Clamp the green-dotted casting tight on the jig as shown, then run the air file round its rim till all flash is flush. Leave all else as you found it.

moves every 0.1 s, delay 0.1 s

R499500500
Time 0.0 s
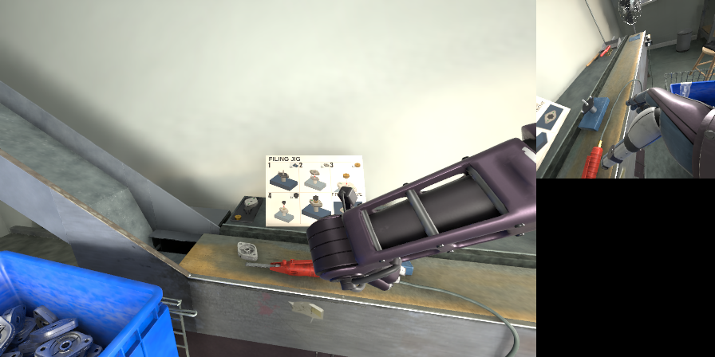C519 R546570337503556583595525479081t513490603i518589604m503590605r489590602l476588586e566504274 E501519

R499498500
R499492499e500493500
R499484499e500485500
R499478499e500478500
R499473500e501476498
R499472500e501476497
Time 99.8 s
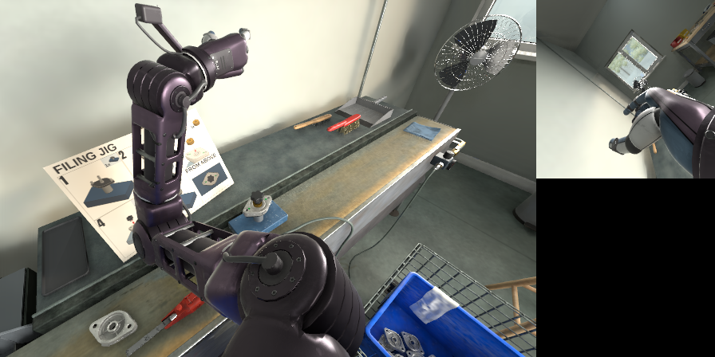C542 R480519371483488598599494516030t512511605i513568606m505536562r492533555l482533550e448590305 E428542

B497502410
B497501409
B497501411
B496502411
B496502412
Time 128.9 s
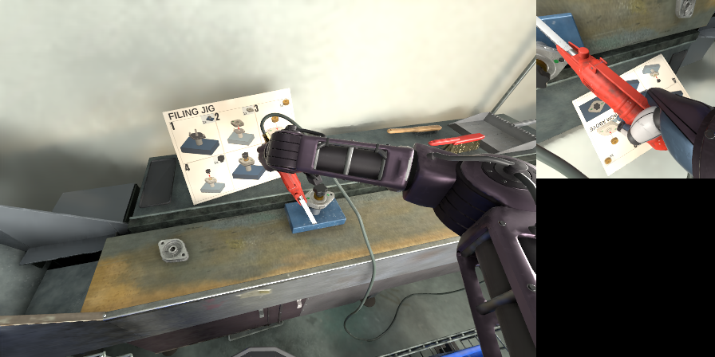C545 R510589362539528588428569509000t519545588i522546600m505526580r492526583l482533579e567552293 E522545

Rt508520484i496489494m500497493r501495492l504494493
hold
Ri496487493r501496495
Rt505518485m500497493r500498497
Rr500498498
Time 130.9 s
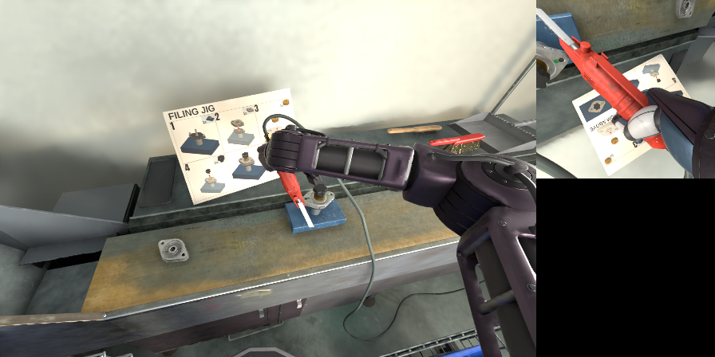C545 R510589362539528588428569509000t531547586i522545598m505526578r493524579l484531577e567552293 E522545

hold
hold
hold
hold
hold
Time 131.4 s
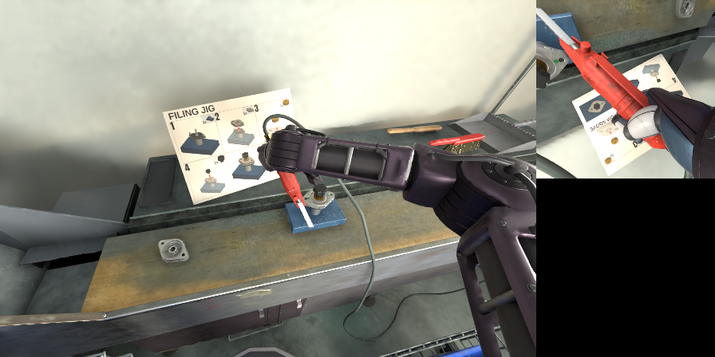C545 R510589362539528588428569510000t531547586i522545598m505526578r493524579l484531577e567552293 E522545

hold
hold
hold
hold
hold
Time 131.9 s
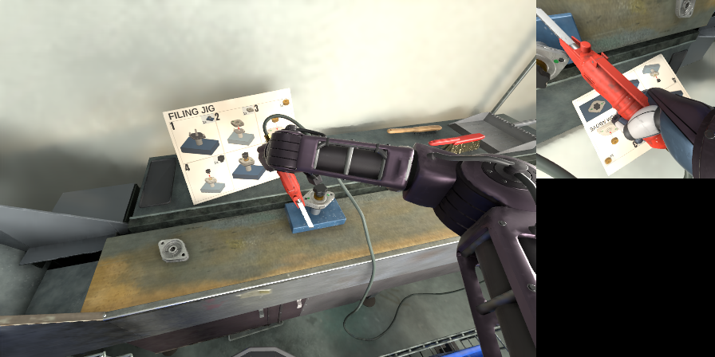C545 R510589362539528588428569510000t531547586i522545598m505526577r493524579l484531577e567552293 E522545

hold
hold
hold
hold
hold
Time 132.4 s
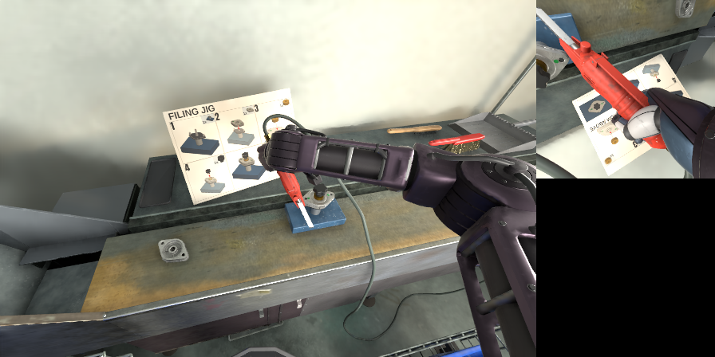C545 R510589362539528588428569510000t531547586i522545598m505526577r493524579l484531577e567552293 E522545

hold
hold
hold
hold
hold
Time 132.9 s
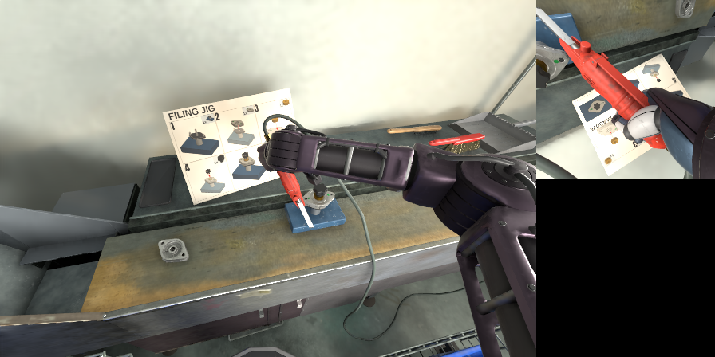C545 R510589362539528588428569510000t531547586i522545598m505526577r493524579l484531577e567552293 E522545

hold
hold
hold
hold
hold
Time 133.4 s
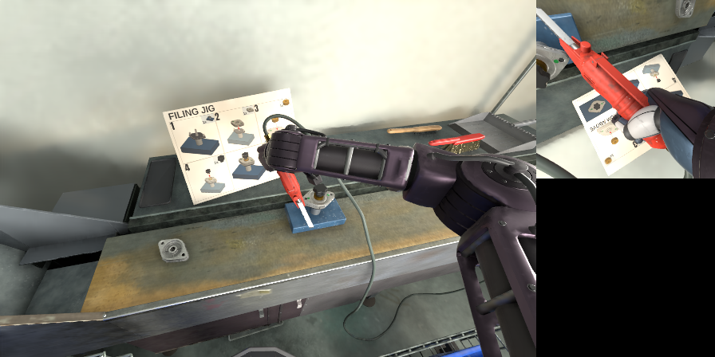C545 R510589362539528588428569510000t531547586i522545598m505526577r493524579l484531577e567552293 E522545

hold
hold
hold
hold
hold
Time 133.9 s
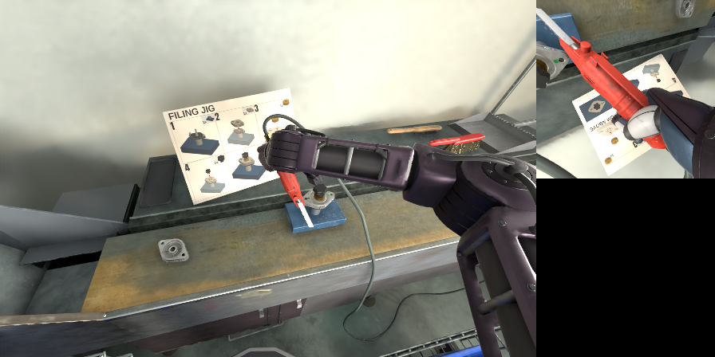C545 R510589362539528588428569510000t531547586i522545598m505526577r493524579l484531577e567552293 E522545

hold
hold
hold
hold
hold
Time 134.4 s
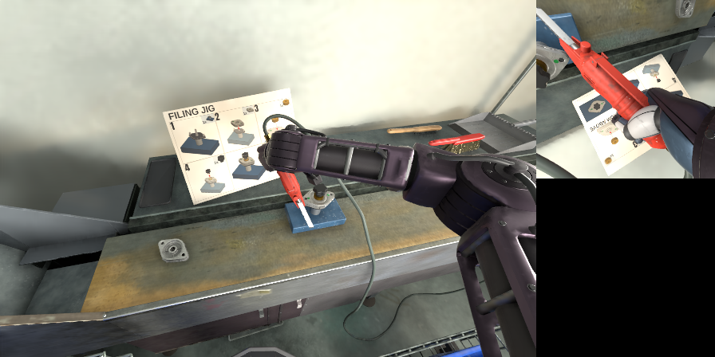C545 R510589362539528588428569510000t531547586i522545598m505526577r493524579l484531577e567552293 E522545

hold
hold
hold
hold
hold
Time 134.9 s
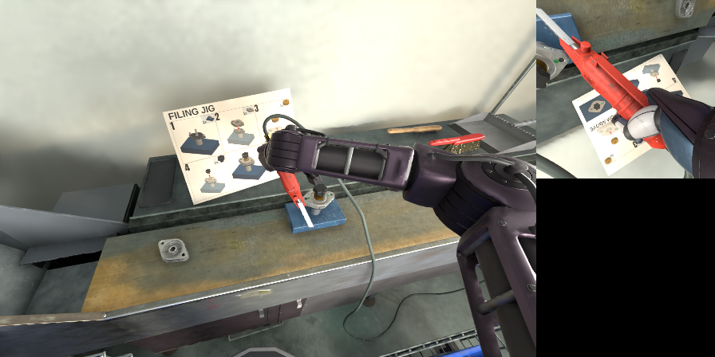C545 R510589362539528588428569510000t531547586i522545598m505526577r493524579l484531577e567552293 E522545

hold
hold
hold
hold
hold
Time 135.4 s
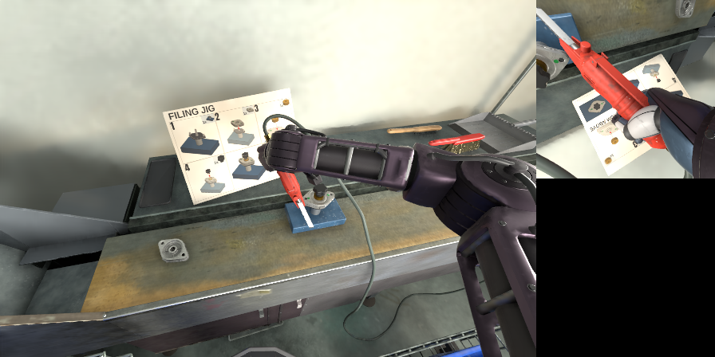C545 R510589362539528588428569510000t531547586i522545598m505526577r493524579l484531577e567552293 E522545

hold
hold
hold
hold
hold
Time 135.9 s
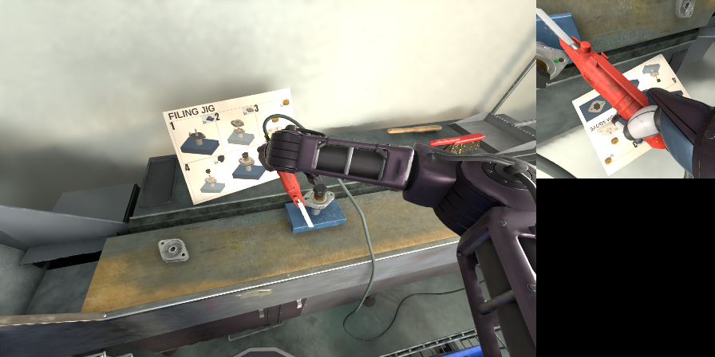C545 R510589362539528588428569510000t531547586i522545598m505526577r493524579l484531577e567552293 E522545

hold
hold
hold
hold
hold
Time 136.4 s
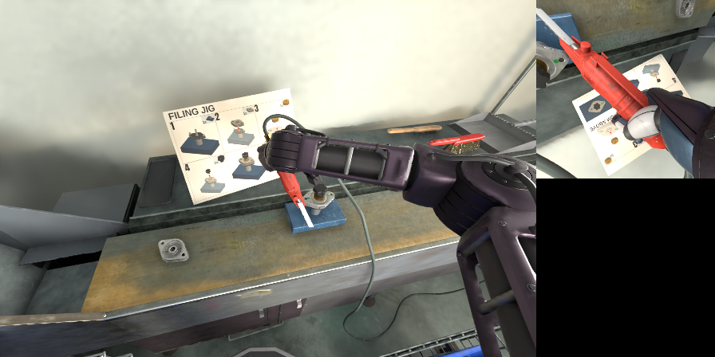C545 R510589362539528588428569510000t531547586i522545598m505526577r493524579l484531577e567552293 E522545

hold
hold
hold
hold
hold
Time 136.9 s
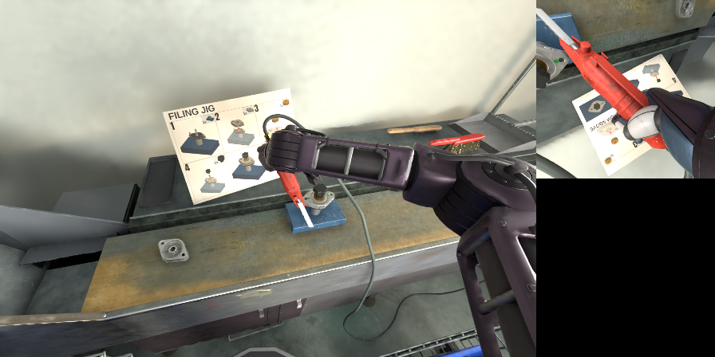C545 R510589362539528588428569510000t531547586i522545598m505526577r493524579l484531577e567552293 E522545

hold
hold
hold
hold
hold
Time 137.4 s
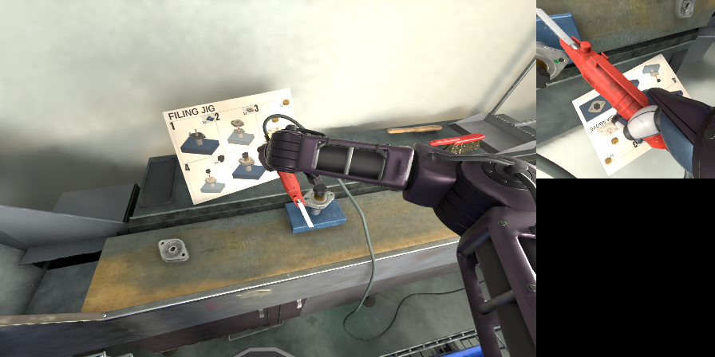C545 R510589362539528588428569510000t531547586i522545598m505526577r493524579l484531577e567552293 E522545

hold
hold
hold
hold
hold
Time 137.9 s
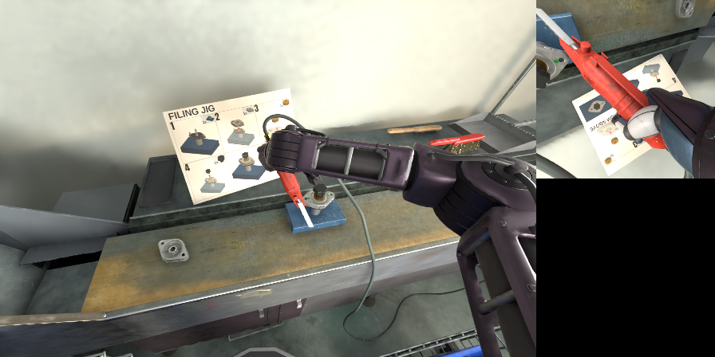C545 R510589362539528588428569510000t531547586i522545598m505526577r493524579l484531577e567552293 E522545

hold
hold
hold
hold
hold
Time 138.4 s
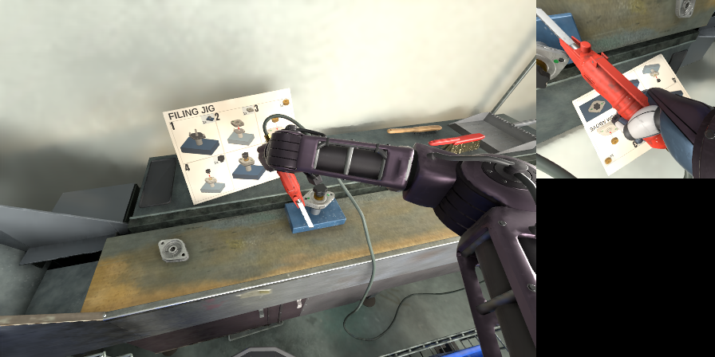C545 R510589362539528588428569510000t531547586i522545598m505526577r493524579l484531577e567552293 E522545

hold
hold
hold
hold
hold
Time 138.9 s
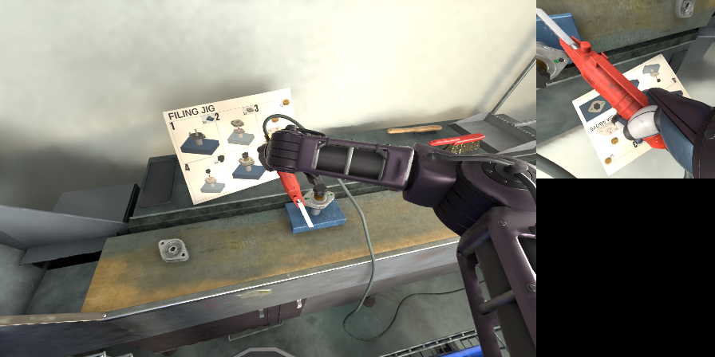C545 R510589362539528588428569510000t531547586i522545598m505526577r493524579l484531577e567552293 E522545

hold
hold
hold
hold
hold
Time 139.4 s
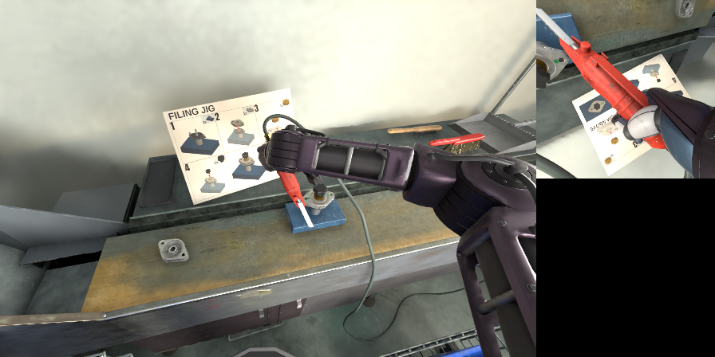C545 R510589362539528588428569510000t531547586i522545598m505526577r493524579l484531577e567552293 E522545

hold
hold
hold
hold
hold
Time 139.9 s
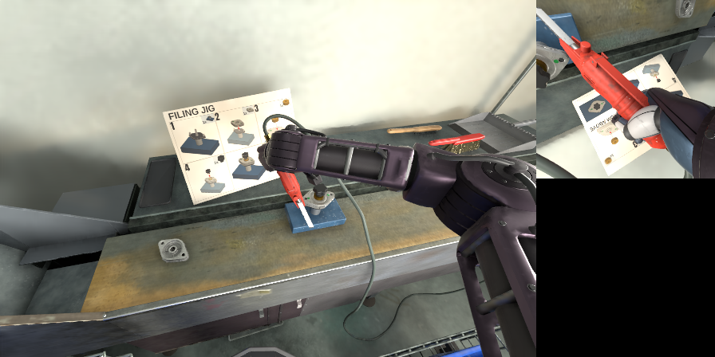C545 R510589362539528588428569510000t531547586i522545598m505526577r493524579l484531577e567552293 E522545

hold
hold
hold
hold
hold
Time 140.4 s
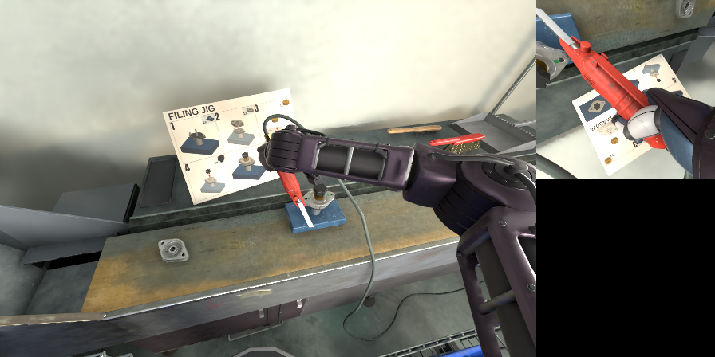C545 R510589362539528588428569510000t531547586i522545598m505526577r493524579l484531577e567552293 E522545

hold
hold
hold
hold
hold
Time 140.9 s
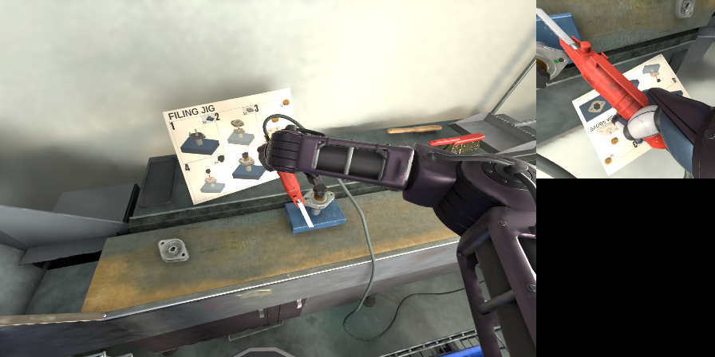C545 R510589362539528588428569510000t531547586i522545598m505526577r493524579l484531577e567552293 E522545

hold
hold
hold
hold
hold
